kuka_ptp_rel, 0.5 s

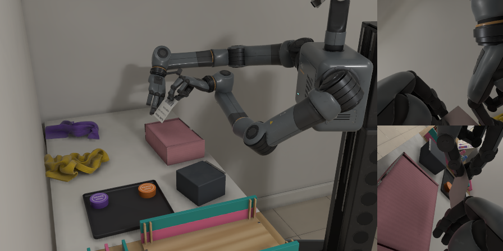R joints 65 49 -54 57 -66 71 87, 677 -141 133, 29 7 -96, -14 99 2, 25, tips 16 26 123, 25 68 125, 6 67 125, -13 40 67. L joints 50 -3 -59 78 -49 -105 83, 600 -78 209, 70 36 -62, -52 -34 -78, 0, tips 17 -39 123, 24 -53 124, 6 -52 124, -14 -43 56. Torso joints 588. Base. Camera 515 1342 736, 2 -91 -41, -100 -2 0

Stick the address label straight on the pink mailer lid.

R: PTP_REL {A1 0.22, A2 -0.67, A3 -0.13, A4 -1.26, A5 0.13, A6 0.22, A7 -0.56}
R: GRIP(24.7)
L: PTP_REL {A1 0.14, A2 -0.06, A3 0.16, A4 -0.55, A5 0.22, A6 0.36, A7 0.12}
SET_base({forward -2.1, left 0.0, turn_left 0.33})
